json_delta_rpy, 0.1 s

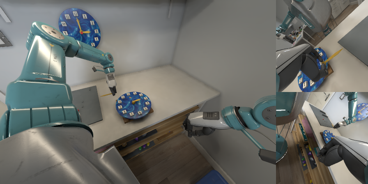R 420 40 142, 0 -1 -100, -26 97 -1, 0, tips 11 42 121, 22 48 125, 3 51 126. L 347 512 86, -1 0 -100, 30 95 0, 3, tips 18 -33 106, 18 -58 108, 6 -44 63. Base. Head 47 41. Camera 154 62 502, 52 55 -66, 73 -68 0

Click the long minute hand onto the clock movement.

{"left": {"position": {"x": 8.8, "y": -12.2, "z": -0.3}, "rotation": {"roll": 0.0, "pitch": 0.0, "yaw": -9.9}, "grip": 0.00}}
